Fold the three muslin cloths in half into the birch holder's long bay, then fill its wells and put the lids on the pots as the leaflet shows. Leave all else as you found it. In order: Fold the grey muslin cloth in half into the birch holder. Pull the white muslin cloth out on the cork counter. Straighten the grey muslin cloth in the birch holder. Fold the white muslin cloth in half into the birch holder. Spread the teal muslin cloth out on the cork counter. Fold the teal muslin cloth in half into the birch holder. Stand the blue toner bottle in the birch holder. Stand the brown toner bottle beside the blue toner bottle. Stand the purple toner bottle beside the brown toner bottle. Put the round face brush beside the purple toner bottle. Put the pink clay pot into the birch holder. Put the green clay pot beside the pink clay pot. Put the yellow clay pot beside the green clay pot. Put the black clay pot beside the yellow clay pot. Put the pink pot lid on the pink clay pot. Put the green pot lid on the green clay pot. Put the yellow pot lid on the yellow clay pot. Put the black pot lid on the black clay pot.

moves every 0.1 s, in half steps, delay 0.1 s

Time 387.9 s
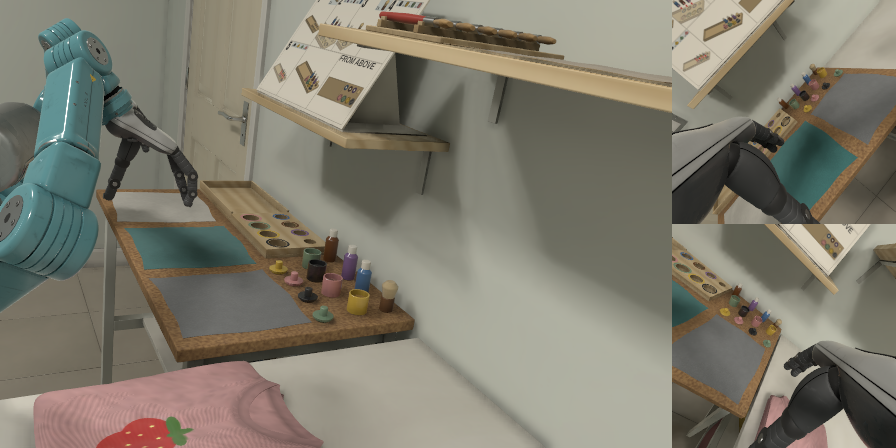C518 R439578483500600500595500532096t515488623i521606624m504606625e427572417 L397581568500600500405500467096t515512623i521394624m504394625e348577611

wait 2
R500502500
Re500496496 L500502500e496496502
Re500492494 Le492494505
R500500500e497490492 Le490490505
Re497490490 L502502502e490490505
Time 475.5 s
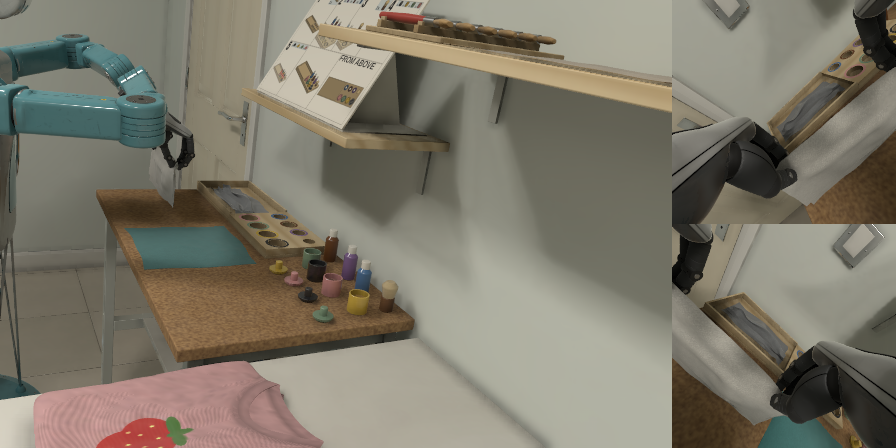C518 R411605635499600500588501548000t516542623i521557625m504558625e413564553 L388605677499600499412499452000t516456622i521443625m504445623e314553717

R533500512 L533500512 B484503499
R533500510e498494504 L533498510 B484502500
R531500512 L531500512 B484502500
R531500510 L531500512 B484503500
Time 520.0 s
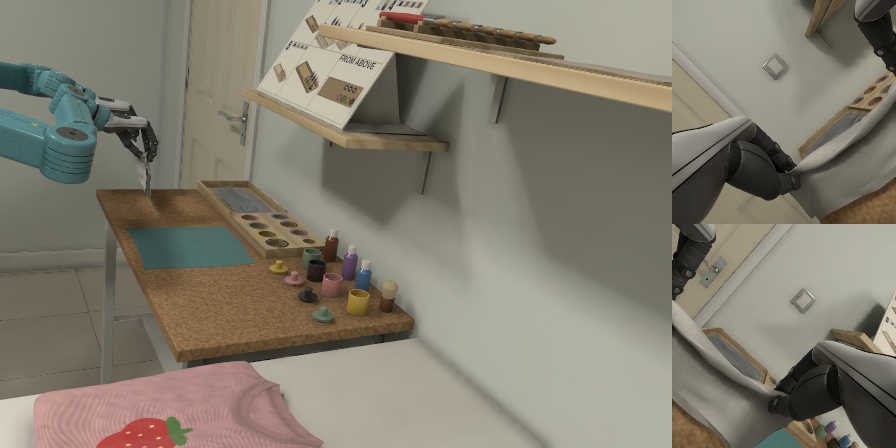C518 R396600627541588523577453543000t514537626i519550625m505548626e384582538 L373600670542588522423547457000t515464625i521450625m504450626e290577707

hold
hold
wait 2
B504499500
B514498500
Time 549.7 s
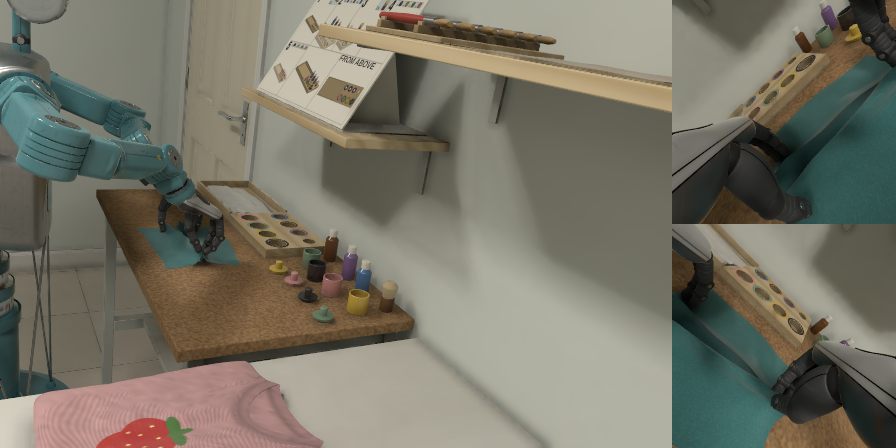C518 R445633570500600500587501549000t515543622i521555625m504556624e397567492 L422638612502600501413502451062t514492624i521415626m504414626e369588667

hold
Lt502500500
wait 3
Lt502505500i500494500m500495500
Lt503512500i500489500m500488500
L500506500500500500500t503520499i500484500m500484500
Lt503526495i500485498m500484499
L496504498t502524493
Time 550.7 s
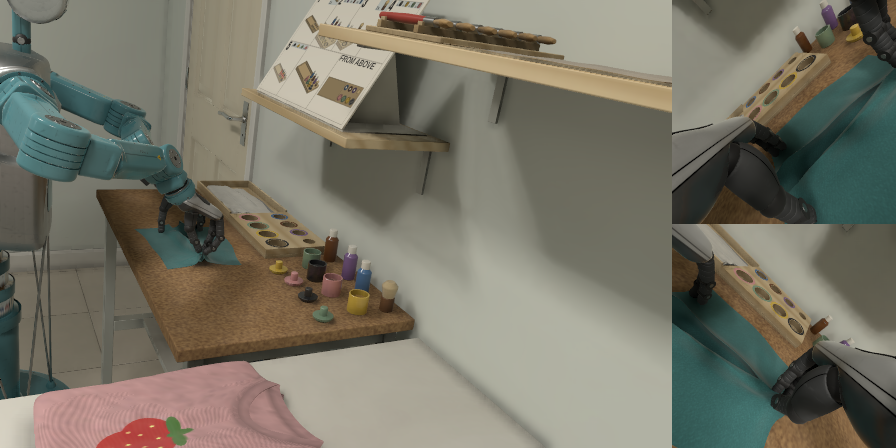C518 R445633570500600500587501549000t515543622i521555625m504556624e397567492 L423638613502600500413502451087t516504625i521401626m504402626e369588667

L498504500m500491500
Lt498498501m500495500
L500504500t499493503m500496500
Lt499492503
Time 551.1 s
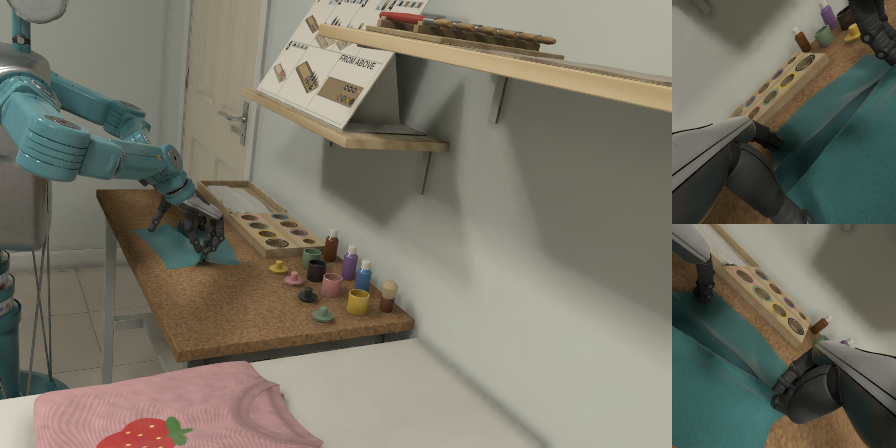C518 R445633570500600500587501549000t515543622i521555625m504556624e397567492 L422639612502600501413502451096t516517621i521394624m504394625e369588666

Lt499496501
L502506502t499498501m501497500
hold
Lt499498501
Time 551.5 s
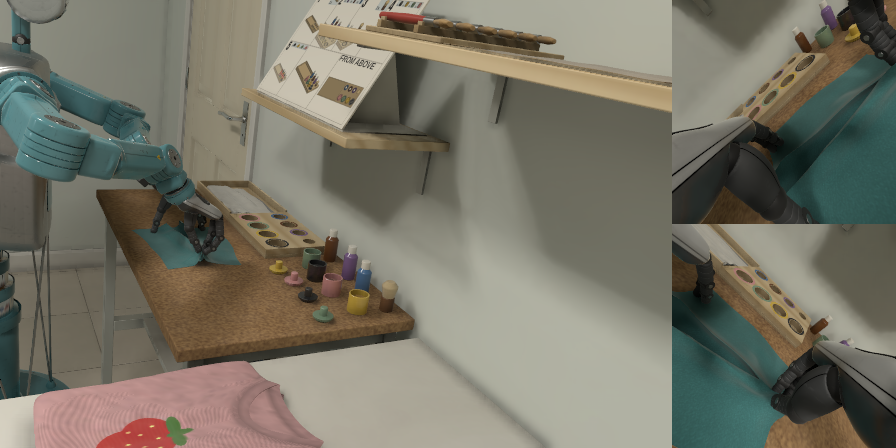C518 R445633570500600500587500549000t515543622i521555625m504556624e397567492 L422639612503600501413503451096t516513623i521394624m504394625e369588666

hold
L500504502
Lt498498500
hold
L502506502
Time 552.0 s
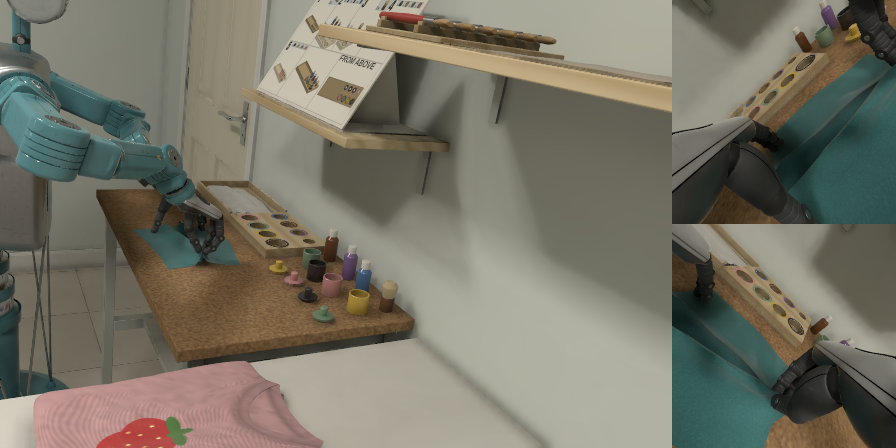C518 R445633570500600500587501549000t515543622i521555625m504556624e397567492 L422639612502600501413502451096t516512623i521394624m504393626e369588666

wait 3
Lm500497499
hold
L502504502t500498500
hold
Lt500497500m501498500
Lt501497500m501499500
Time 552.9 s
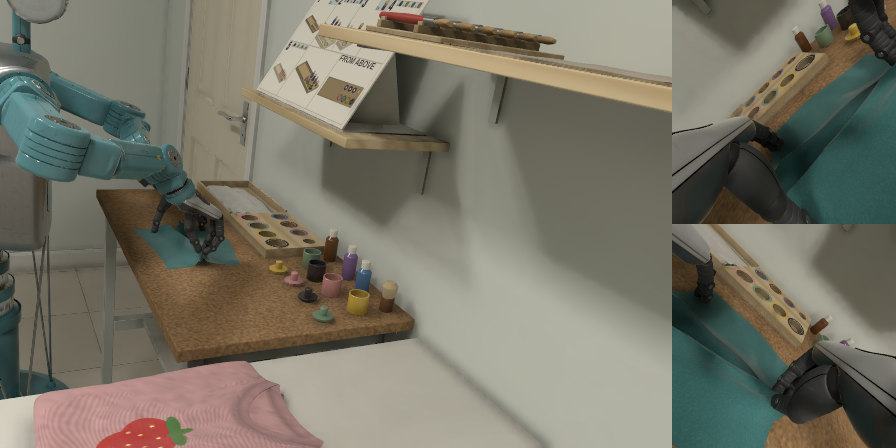C518 R445633570500600500587501549000t515543622i521555625m504556624e397567492 L422639612502600501413502451096t515511622i521394624m504393625e369588666

Lt501497501
hold
hold
Lt501497500m500499500
Lt501498500
hold
hold
Lm500500501
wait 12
Lt501499500
hold
hold
hold
hold
Lm500500499
hold
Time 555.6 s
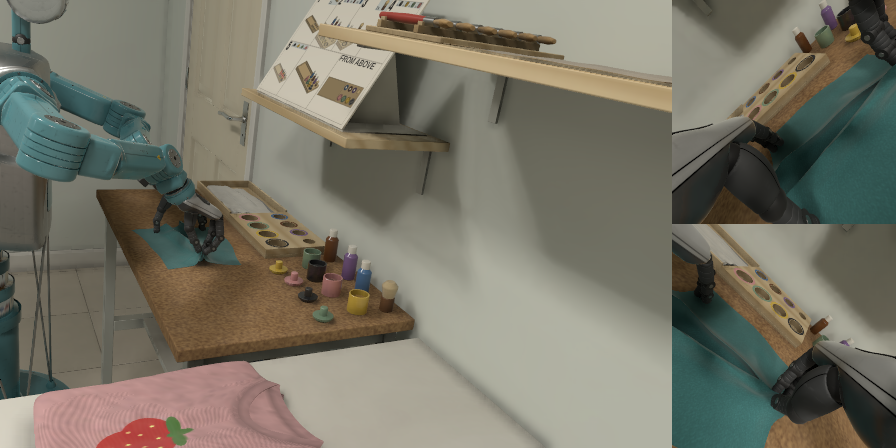C518 R445633570500600500587501549000t515543622i521555625m504556624e397567492 L422639612503600501413503451096t516508623i521394624m504393625e369588666

hold
hold
hold
Lm500500501
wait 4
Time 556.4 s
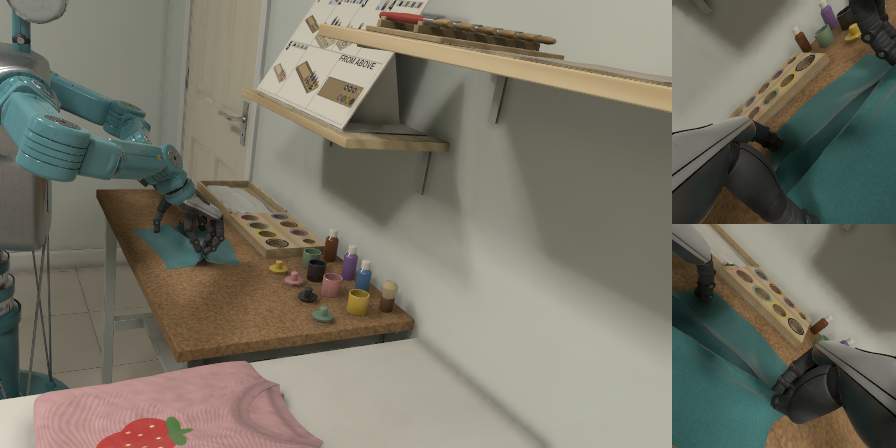C518 R445633570500600500587501549000t515543622i521555625m504556624e397567492 L422639612502600501413503451096t516508622i521394624m504394625e369588666

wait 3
L500504500
L498504500500500500500
L498502498
L496502498502500498500
L496502496504500496500
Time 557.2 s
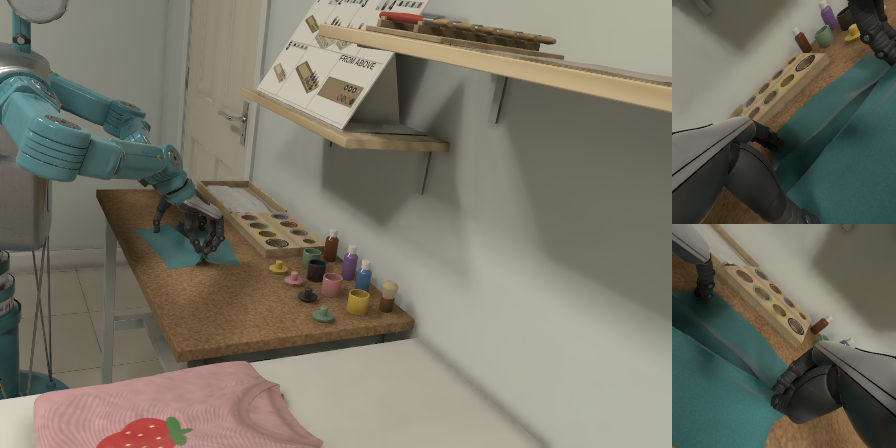C518 R445633570500600500587501549000t515543622i521555625m504556624e397567492 L422639612503600501413503451096t516508623i521394624m504393625e369588667

L494504496
L492504495502502498500
L490506495
L490506495502500498500t500503500
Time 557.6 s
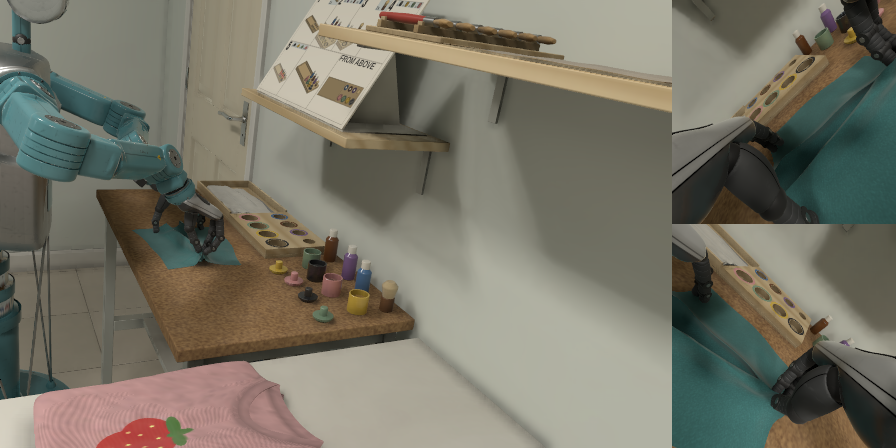C518 R445633570500600500587501549000t515543622i521555625m504556624e397567492 L421638612504600502412505452095t516504623i521394624m504393625e369588666

L487506493
L487506493
L487506493
L487506493
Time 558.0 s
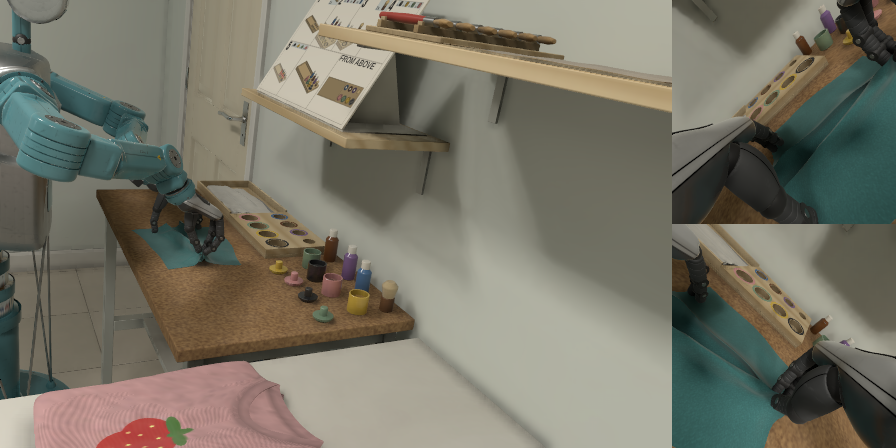C518 R445633570500600500587501549000t515543622i521555625m504556624e397567492 L420638611505600503413505451092t516501624i521394624m504393625e369589666

L487506491
L487504493
L489504493t501506499
L492504495
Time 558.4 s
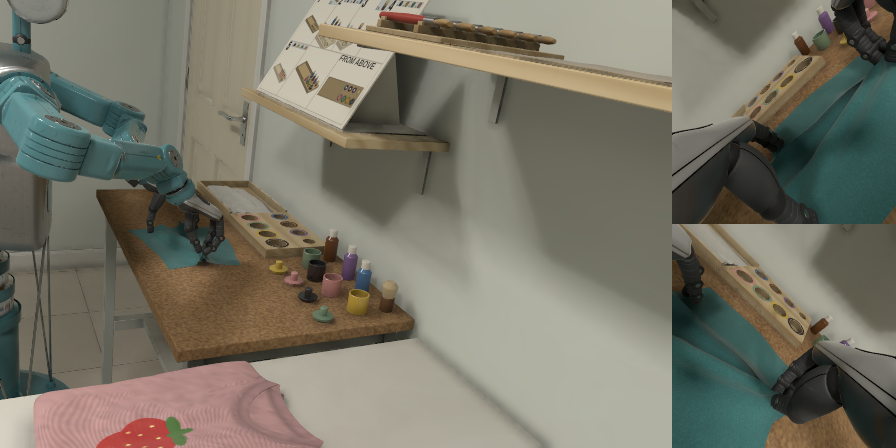C518 R445633570500600500587501549000t515543622i521555625m504556624e397567492 L418638610505600503413506452094t516503624i521394624m504393625e369589665

hold
L494504496
hold
hold
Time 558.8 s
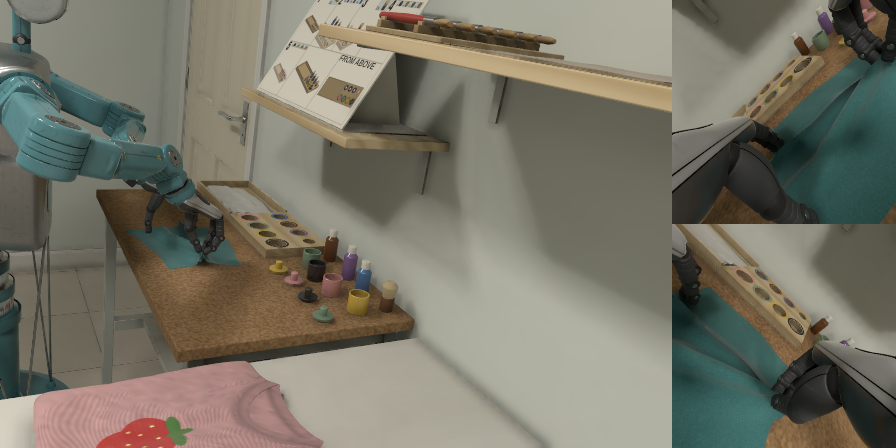C518 R445633570500600500587501549000t515543622i521555625m504556624e397567492 L417638609505600503413506452094t516503624i521394624m504393625e368589665

hold
Lt501504500
hold
hold
Lt501505499
hold
hold
hold
Lt501504499
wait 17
Lt500503499
hold
hold
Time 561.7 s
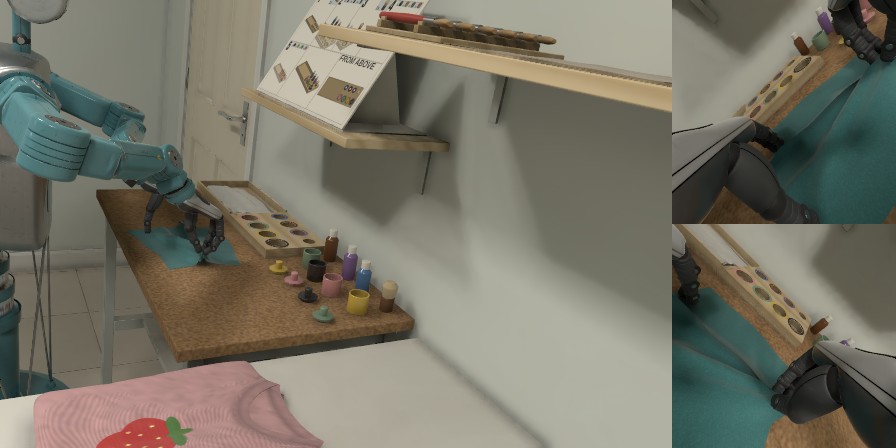C518 R445633570500600500587501549000t515543622i521555625m504556624e397567492 L417638609505600503413506452095t516504624i521394624m504393625e368589665

Lt500502500
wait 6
Lt501503499
L500500500
hold
L500498500t500503500
L500494500t499504501
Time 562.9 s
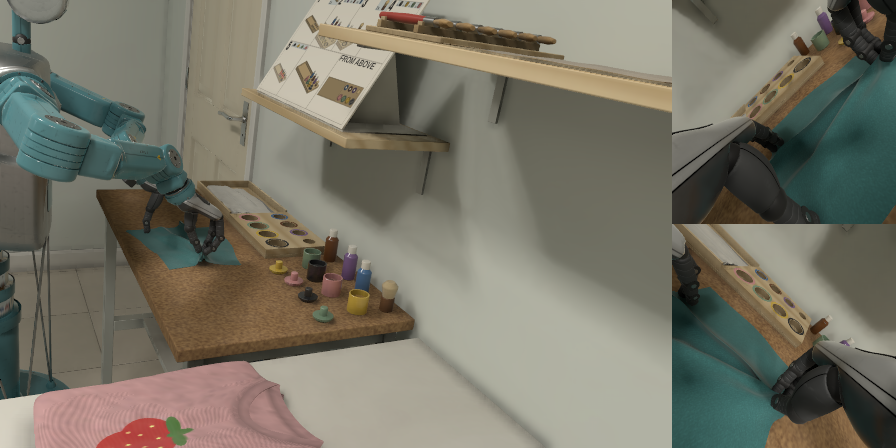C518 R445633570500600500587501549000t515543622i521555625m504556624e397567492 L417638609505600503413506452096t517506623i521394624m504393625e368589665

L500492500t498504500
L500492500t499504500
hold
L500498500
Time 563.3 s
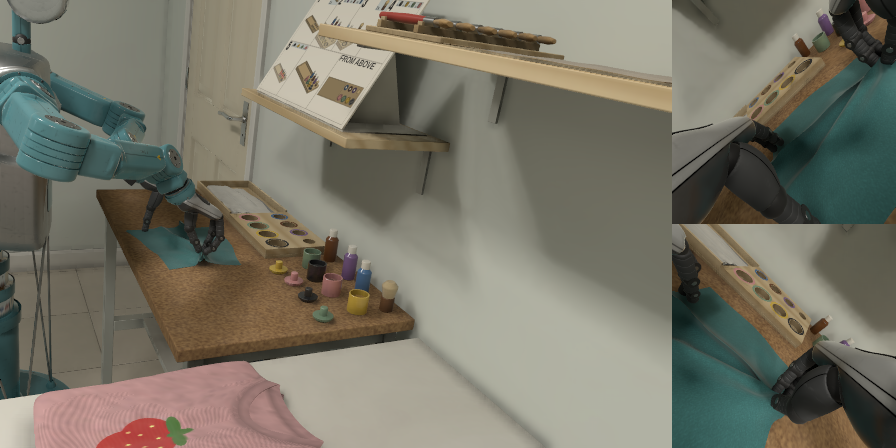C518 R445633570500600500587501549000t515543622i521555625m504556624e397567492 L417637609505600503413506452096t516511623i521394624m504393625e369589665

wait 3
Lt500490501i500510501m500505500
L502500502t500485501i500515501m500511500
L506498504498500502500t499485501i500515501m500512500
L508498503t499489500i500506500m500512500
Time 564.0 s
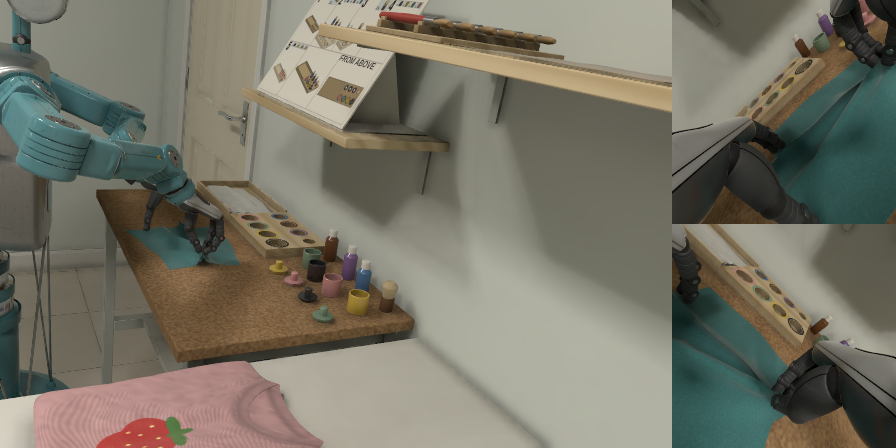C518 R445633570500600500587501549000t515543622i521555625m504556624e397567492 L417636609505600503413506452087t516504624i521404625m504398625e369589665

L508500505498500502500i500505500m500510500
L510500505498500502500t500494500i500504500m500501500
L511500507498500502500t500499500i500502500m500501500
L510498505498500502500i500501500m500503500
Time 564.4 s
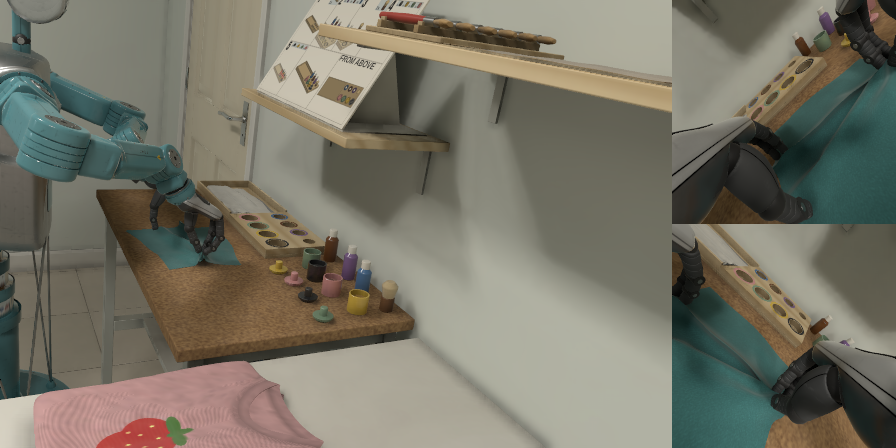C518 R445633570500600500587501549000t515543622i521555625m504556624e397567492 L419636610503600502413504452066t515493624i521413625m504411625e369588666

L510498505m500504500
L508498505500500502500
L506500504500500502500
hold
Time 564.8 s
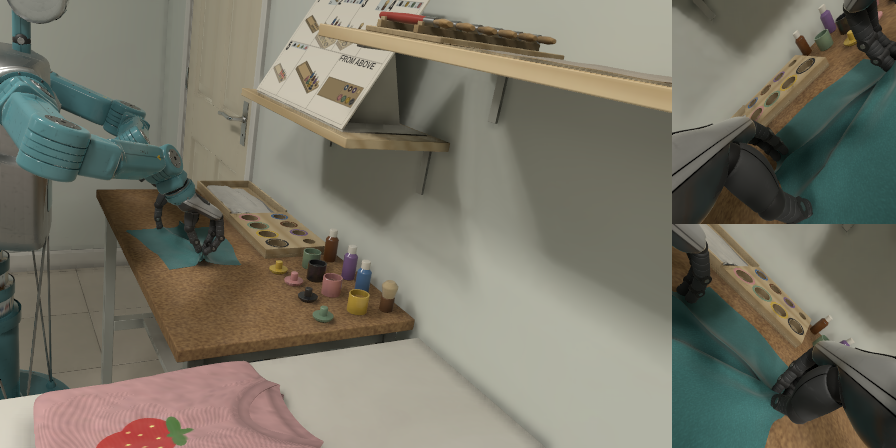C518 R445633570500600500587501549000t515543622i521555625m504556624e397567492 L421636612502600501413502452064t515493624i521414625m504413625e369588666

L502500500
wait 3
L500502500
L500504500
L498506500
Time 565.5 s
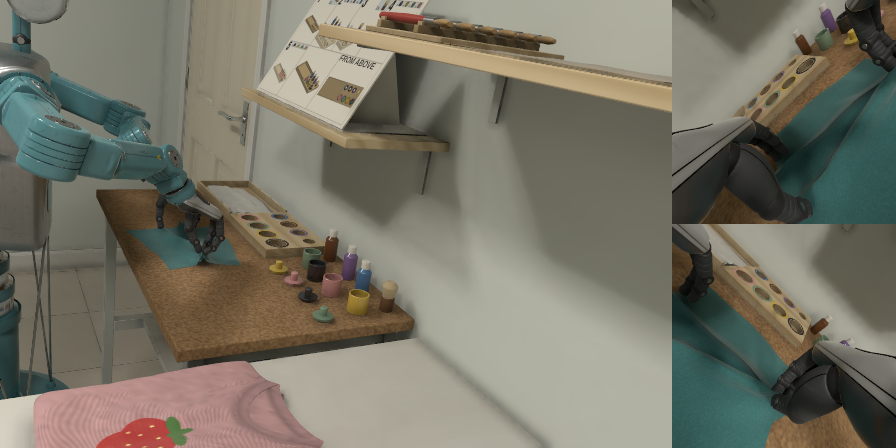C518 R445633570500600500587501549000t515543622i521555625m504556624e397567492 L421636612501600501413502452064t515493624i521414625m504413625e369588666

L498508500498500502500
L500508502
hold
L500502500
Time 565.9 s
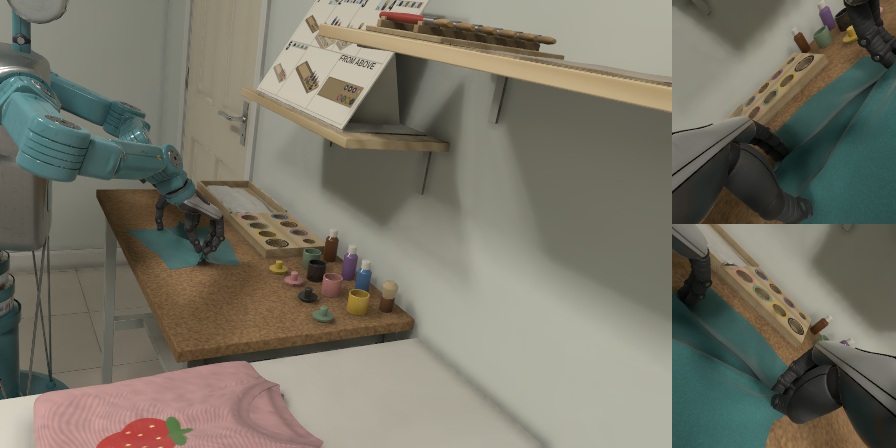C518 R445633570500600500587501549000t515543622i521555625m504556624e397567492 L421638612500600500412500452064t515493624i521414625m504413625e368589667

hold
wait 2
L500502500
L500504500
L500506500
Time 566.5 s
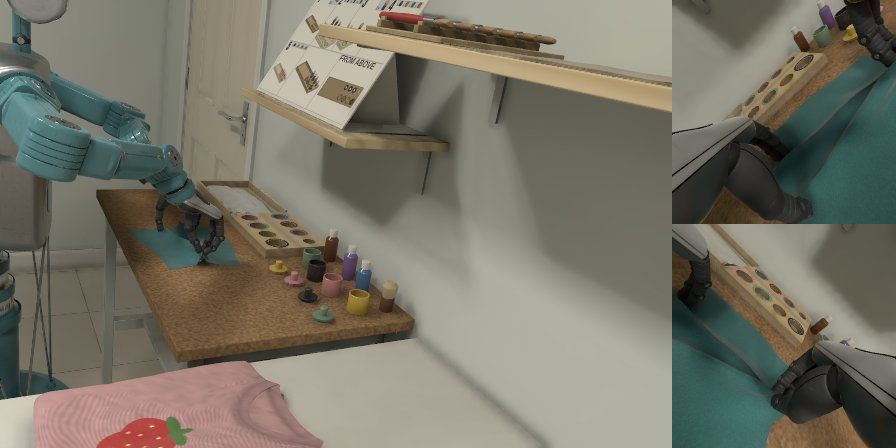C518 R445633570500600500587501549000t515543622i521555625m504556624e397567492 L421638612500600500412500452064t515493624i521414625m504413625e368589667

L500506500
L500508500
hold
hold
hold
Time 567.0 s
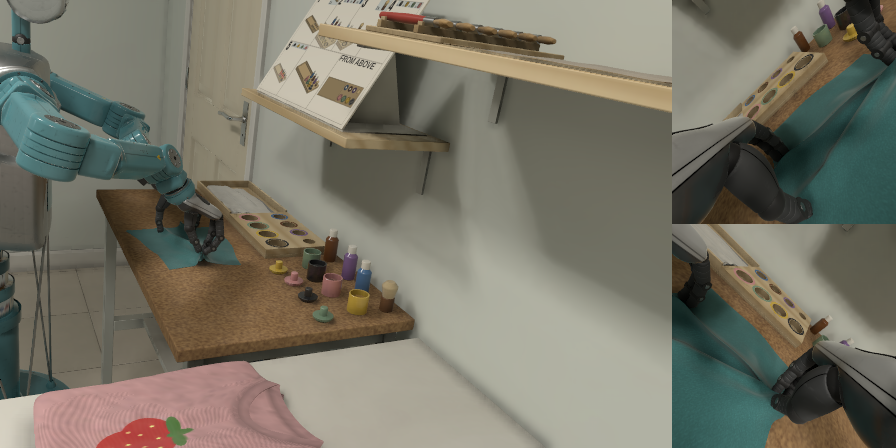C518 R445633570500600500587501549000t515543622i521555625m504556624e397567492 L421638612501600500413501452064t515493624i521414625m504414625e368589666

hold
L500506500t501500500
hold
hold
L498504500
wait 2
Lt500497500i500503500m500503500
L500506500t500491500i500509500m500508500
Lt500487500i500512500m500512500
Li500512500m500505500
Lt500489500i500505500m500497500
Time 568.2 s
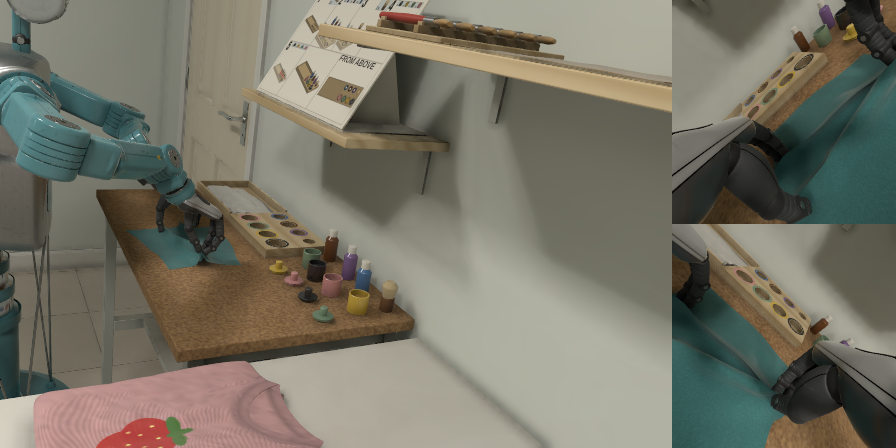C518 R445633570500600500587501549000t515543622i521555625m504556624e397567492 L421638612501600500412501452055t515489624i521421625m504417625e368589666

Lt500490500i500505500
Lt501498500i500502500m500503500
Lt501492499i500506499m500507500
Lt502485497i500510498m500510499
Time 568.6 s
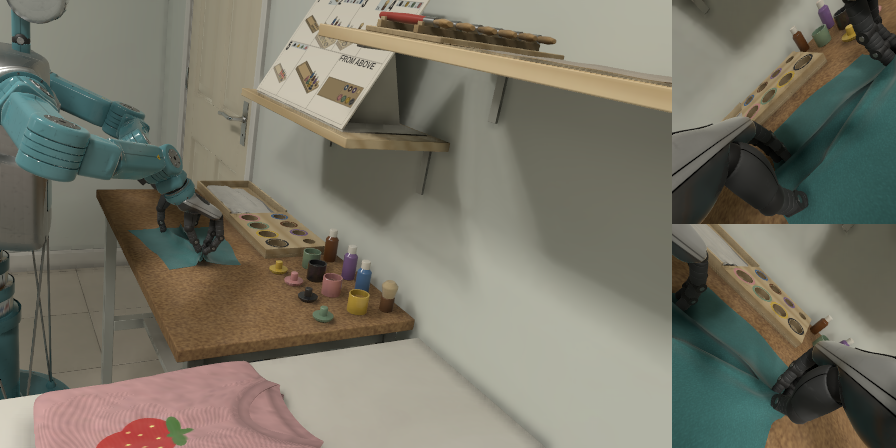C518 R445633570500600500587501549000t515543622i521555625m504556624e397567492 L421638612500600500412500452047t514485625i521428625m504417625e368589666

L500506502t502484497i500510498m500509499
Lt501487497i500508498m500509499
Lt500493499i500506499m500509500
Lt500495499m500508499
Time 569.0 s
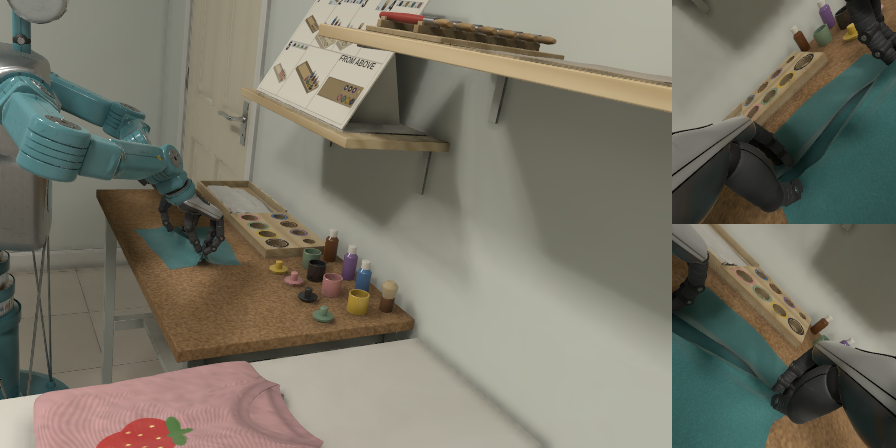C518 R445633570500600500587501549000t515543622i521555625m504556624e397567492 L421639612501600500413501452024t516470622i521438623m504423624e368589667

L498506498t500496500i500504500m500508500
Lm500507499
L498506498t500501501i500501501m500506500
Lt499504501i500499501
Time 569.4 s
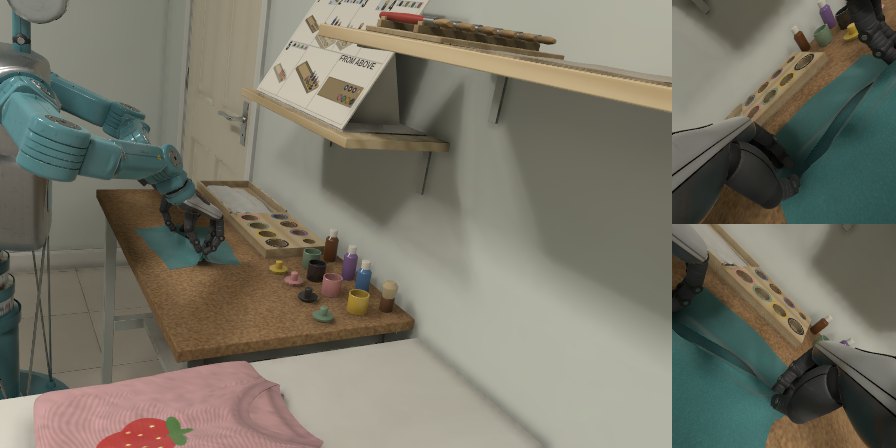C518 R445633570500600500587501549000t515543622i521555625m504556624e397567492 L421639612501600501413501451014t516464621i521443623m504428624e368589667

Lt499505501i500498501
Lt499505501i500498501
Lt500504501i500498501m500504500
Lt500504501i500498501
Li500497501
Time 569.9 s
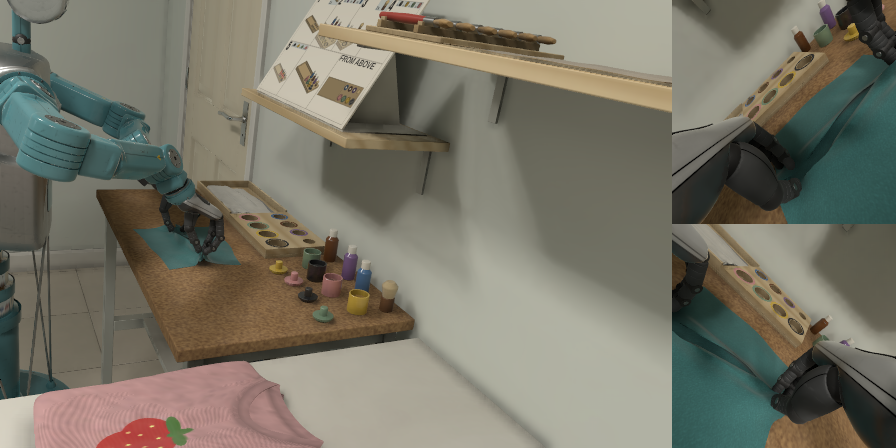C518 R445633570500600500587501549000t515543622i521555625m504556624e397567492 L422638612501600501413501452020t516470623i521441625m504428625e368589667

Lt500503501
Lt500503501
hold
Lm500503500
hold
Lt500504501
Lt500500501i500501500m500504500
L496506498t500496499i500503499m500506499
Lt500495499i500504499
Lt500495499i500504499m500507499
L498504498
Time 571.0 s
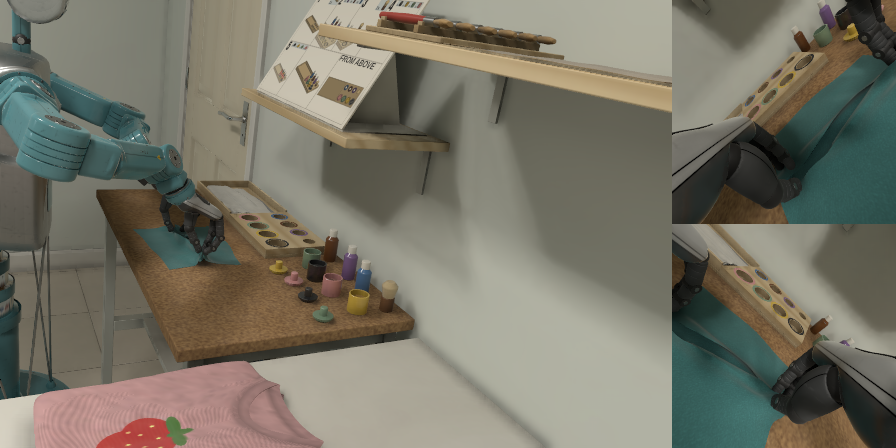C518 R445633570500600500587501549000t515543622i521555625m504556624e397567492 L421639612501600500413501452016t516468623i521442624m504430625e368589667

hold
Lt500498500i500502500m500505500
L498506498
Lt500497499m500505499
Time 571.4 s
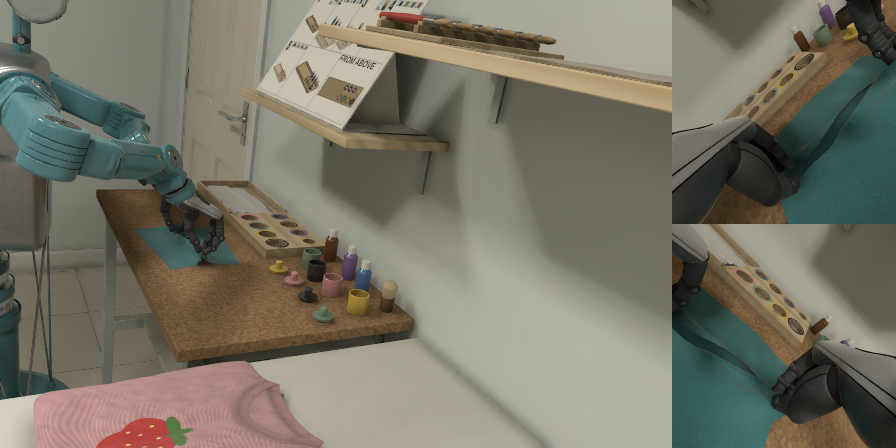C518 R445633570500600500587501549000t515543622i521555625m504556624e397567492 L421639612501600500413501452010t516465623i521445624m504433625e368589667

Li500502499m500505499
Lt500498499
L496504498t500499500
Li500501500
hold
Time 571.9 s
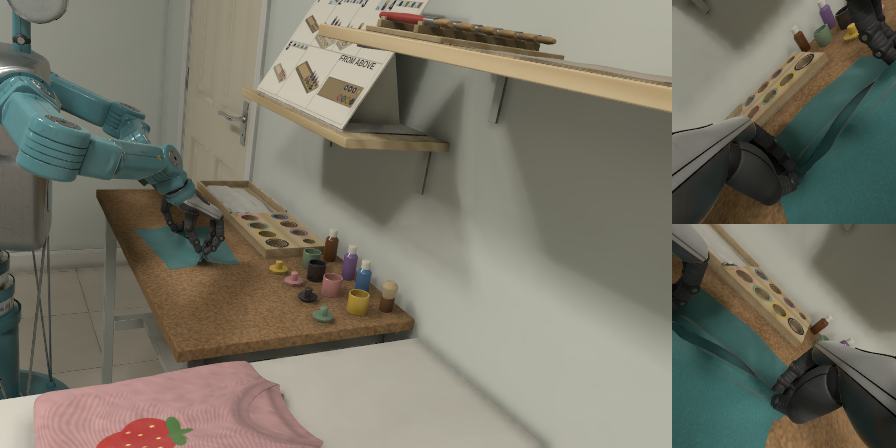C518 R445633570500600500587501549000t515543622i521555625m504556624e397567492 L421639612501600500412501452005t516462622i521448623m504436624e368590667

L498506498m500503500
Lt500499500i500501500
Lm500503500
Lm500504500
L498504498t500498500i500501500
hold
Li500502500
Lt500498499m500504499
Lm500505499
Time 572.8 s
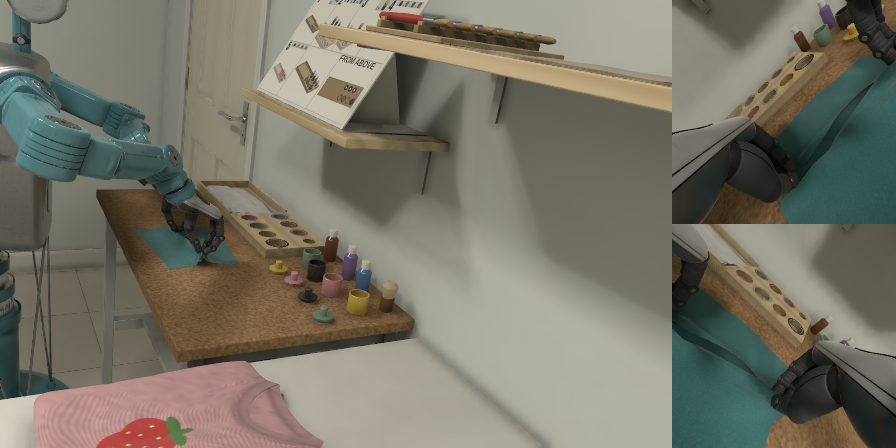C518 R445633570500600500587501549000t515543622i521555625m504556624e397567492 L421638612501600500413501452002t516461623i521449624m504437625e368589666

Li500502499
hold
Lt500498500i500503499
hold
hold
Lt500497499
Lm500502500
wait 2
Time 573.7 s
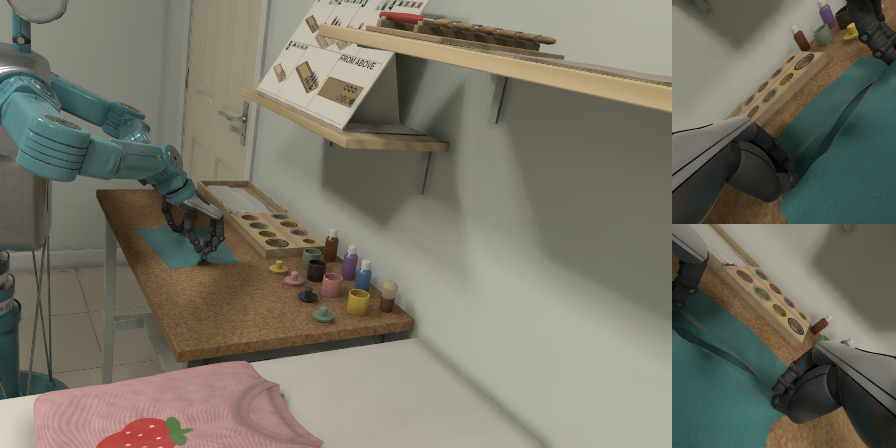C518 R445633570500600500587501549000t515543622i521555625m504556624e397567492 L421639612501600500413501451000t515460622i521449624m504441625e368590667

hold
Lt501493498i499506498m501503499
Lt501491497i499507498m501504499
Li499508497
Lt502491497m500503499
L498502498i499509497
L498498498
L498492500m500503499
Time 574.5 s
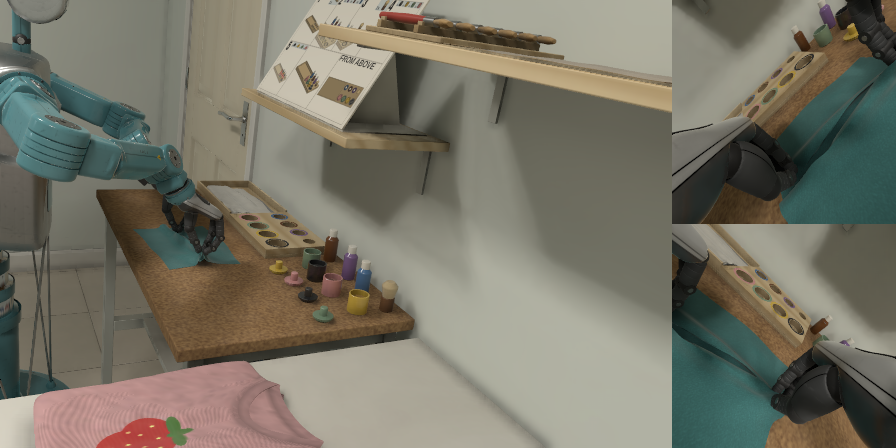C518 R445633570500600500587501549000t515543622i521555625m504556624e397567492 L421638612501600500413501451000t515457622i521450625m504444624e368590667

L498488500t502492497i500510496
L500486500t503491497
L500486500
L500488500i498509496m500501500
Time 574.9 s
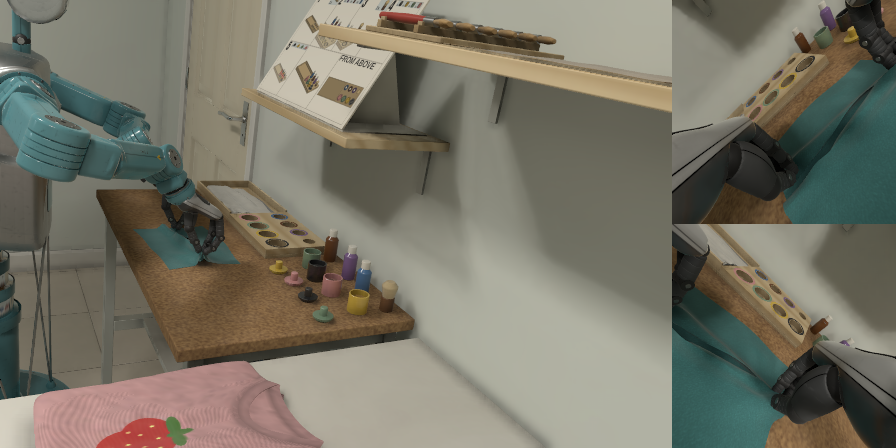C518 R445633570500600500587501549000t515543622i521555625m504556624e397567492 L421636612501600500413500452000t514457622i522450625m504447623e369589667

L500492500t501502502i499503499m500501502
hold
Lt501500502m500502502
Lt502499500i499500500m500499500
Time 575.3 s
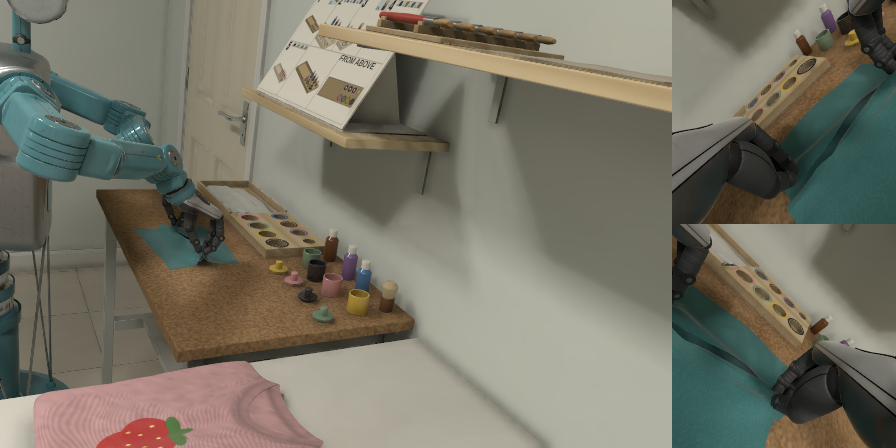C518 R445633570500600500587501549000t515543622i521555625m504556624e397567492 L421635612500600500413500452000t514459624i522450625m504447625e369588667

L502498502t501502500i500497501m500496500
L506498504t501509500i500489501m500490500
L510496505502500498500t501515500i501483500m500485500
L513494507502500496500t501515500i500483499m500487500
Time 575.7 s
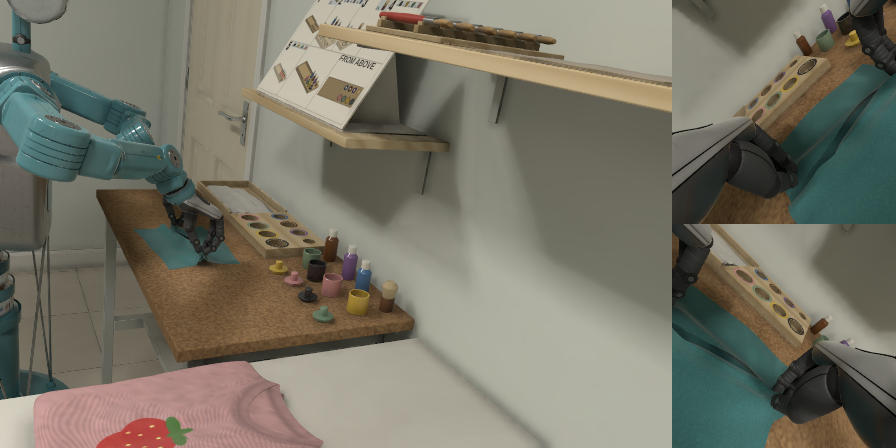C518 R445633570500600500587501549000t515543622i521555625m504556624e397567492 L421634612500600500412500452001t514462624i521447626m504443625e369588667

L517492509502500496500
L521490512504500496500
L525492512504500494500
L525496512504500494500m500499500
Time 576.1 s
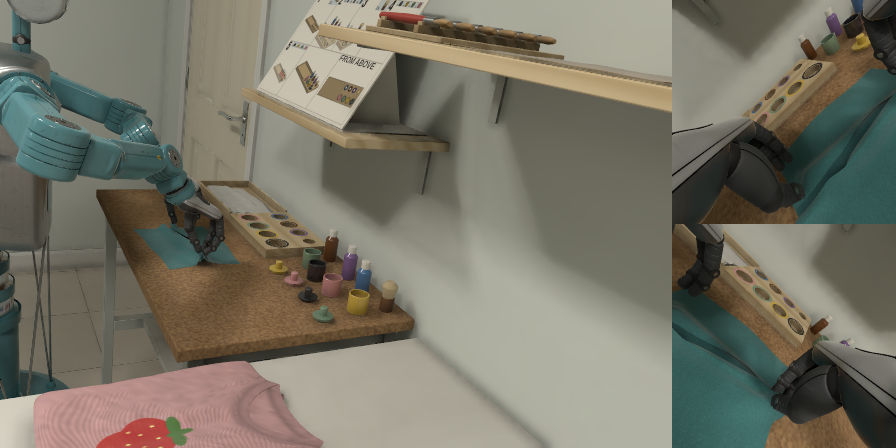C518 R445633570500600500587501549000t515543622i521555625m504556624e397567492 L425633614503600502413504452030t515476624i521430625m504431625e369586667

L525500514504500494500
L525500514504500494500
L525500514504500494500
L525502512502500494500
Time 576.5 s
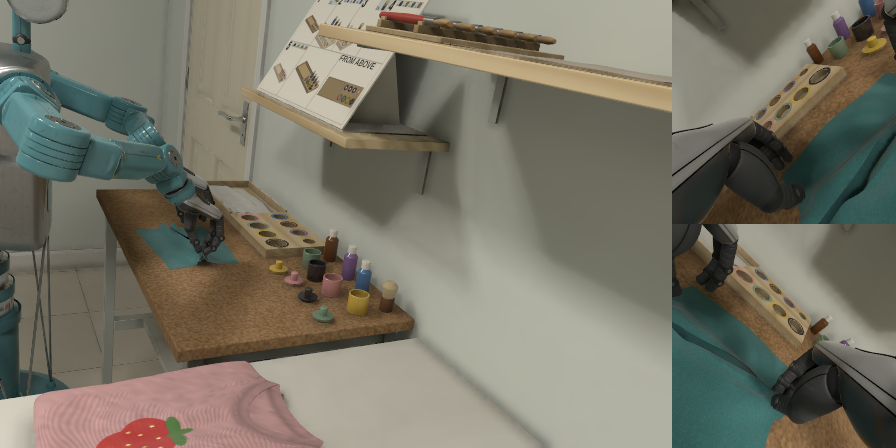C518 R445633570500600500587501549000t515543622i521555625m504556624e397567492 L431632617508600505413509452032t515477624i521430625m504430625e369586667

L523506512502500494500
L521510512502500496500
L515514509502500498500
L508518503502500498500
